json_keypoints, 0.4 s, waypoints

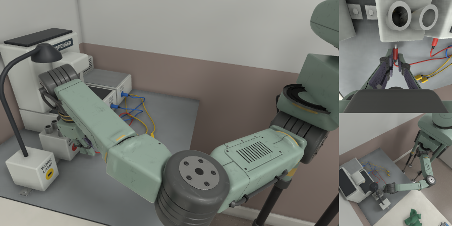R 780 -27 48, -3 -25 -97, -13 -96 25, 10. Base. Camera 528 458 503, 3 -85 -53, -99 -8 8
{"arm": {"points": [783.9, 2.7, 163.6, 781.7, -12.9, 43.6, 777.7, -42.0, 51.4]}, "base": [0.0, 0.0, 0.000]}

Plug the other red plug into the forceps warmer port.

{"arm": {"points": [783.8, 2.6, 163.8, 781.0, -17.9, 45.2, 778.4, -37.0, 50.3]}, "base": [0.1, 0.0, 0.000]}
